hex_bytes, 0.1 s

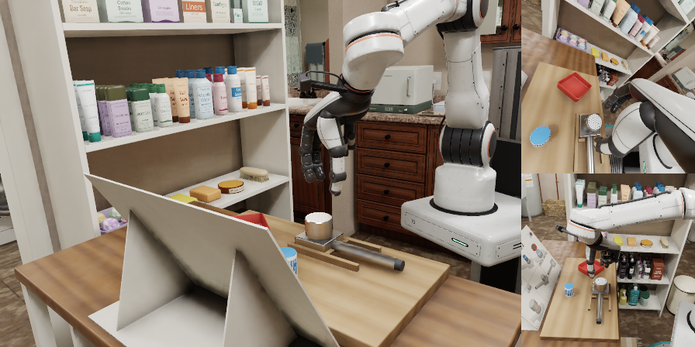R 114 257 816, -2 100 -1, -30 0 96, 73, tips 22 21 177, 34 114 178, 9 115 178, -14 57 92, -30 55 84. Base. Camera 446, -2 28 96, 100 6 0

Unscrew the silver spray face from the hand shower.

7FC7FD8017F77F89126A0800800800800800800800800800800800800800800800800800800
